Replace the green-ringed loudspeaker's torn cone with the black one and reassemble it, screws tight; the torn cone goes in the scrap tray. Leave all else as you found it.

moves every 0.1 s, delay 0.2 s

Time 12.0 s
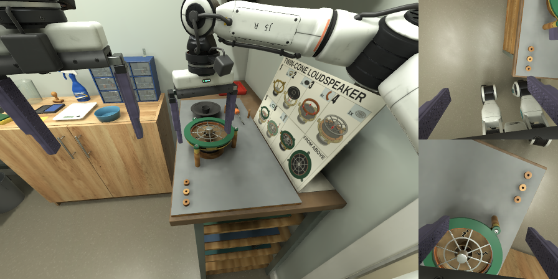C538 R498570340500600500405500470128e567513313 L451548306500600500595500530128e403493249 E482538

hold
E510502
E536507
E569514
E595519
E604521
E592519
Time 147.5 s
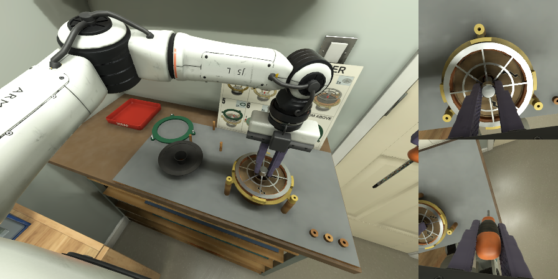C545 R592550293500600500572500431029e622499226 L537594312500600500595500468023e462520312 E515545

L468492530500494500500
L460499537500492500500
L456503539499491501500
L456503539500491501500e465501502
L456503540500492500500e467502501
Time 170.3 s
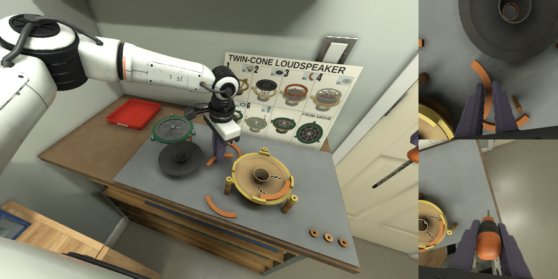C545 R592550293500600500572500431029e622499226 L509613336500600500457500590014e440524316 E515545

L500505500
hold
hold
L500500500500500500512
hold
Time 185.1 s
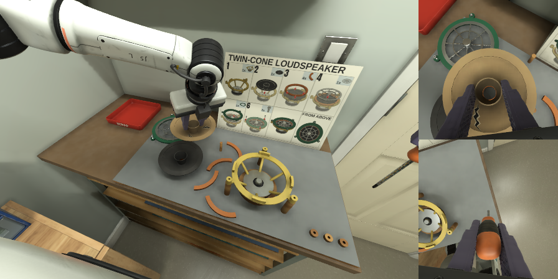C545 R592550293500600500572500431029e622499226 L482588356482588543592500540043e422509309 E515545

L455507535e473511494
L456507535e476511494
L456508534e480511495
L456508534e484511496
L456507535e487512497
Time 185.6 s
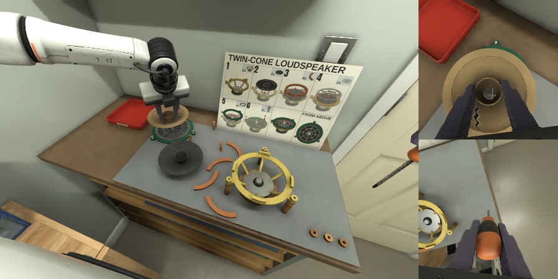C545 R592550293500600500572500431029e622499226 L458593376482588543592500540043e408516306 E515545

L455508535e490512498
L455507535e494511500
L456507534e498512502
L456507534e502512504
L458507534
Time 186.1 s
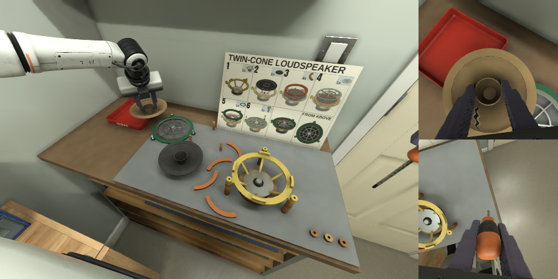C545 R592550293500600500572500431029e622499226 L433597395481588543592500540043e404522306 E515545

L461507532
L471505524
L482503515
L493501508
L499500503
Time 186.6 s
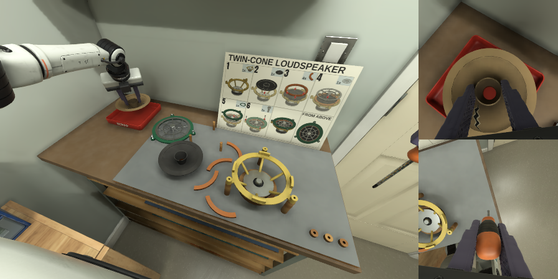C545 R592550293500600500572500431029e622499226 L413600411482588543592500540043e409529310 E515545

hold
hold
L500504499
L499508499
L498514500
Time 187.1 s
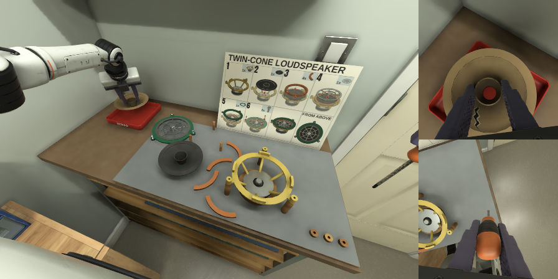C545 R592550293500600500572500431029e622499226 L412601412481588543592500540043e409530310 E515545

L498518500
L499517499
L500513499
L500509499
L500505500
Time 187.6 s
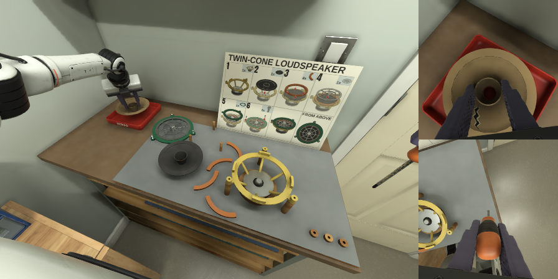C545 R592550293500600500572500431029e622499226 L411609412481588543592500540043e409534310 E515545

hold
hold
hold
L500500500500500500513
hold
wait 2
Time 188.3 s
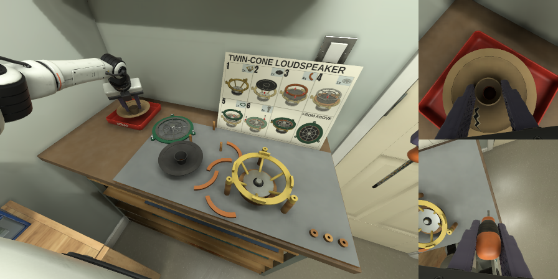C545 R592550293500600500572500431029e622499226 L411611412481588543592500540043e410534311 E515545

hold
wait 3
L500494500
L501488499
L504481495499499500500
L508477490498497499500
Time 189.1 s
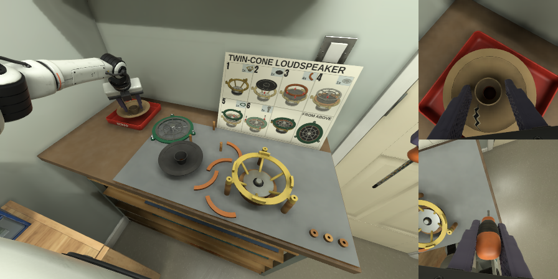C545 R592550293500600500572500431029e622499226 L411609412481588543592500540056e409533310 E515545

L519482477496494498500
L530491465495492496500
L536497457494490495500
L539500454493489494500e494487494
L540501452493488494500e497488496
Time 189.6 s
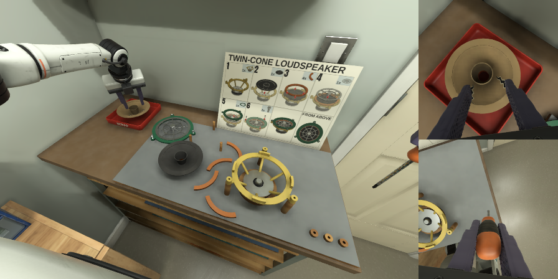C545 R592550293500600500572500431029e622499226 L421601400481591536587498549056e404525307 E515545

L541501452492488494500e500489497
L542501452492489493500
L542501452493489493500
L542501452493488493500
L542500452492488493500
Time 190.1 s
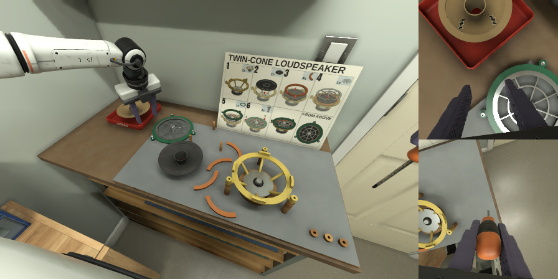C545 R592550293500600500572500431029e622499226 L443601374486597521575497567056e403520305 E515545

L542500452492489493500
L542501452493489494500e508495503
L542501454493489494500e511494504
L539500457493490494500
L530500467495492495500
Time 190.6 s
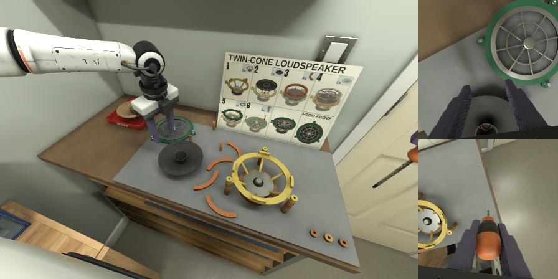C545 R592550293500600500572500431029e622499226 L465601348494600507558498581056e407517306 E515545

L519500478497495496500
L509500490498497498500
L503500497
hold
hold
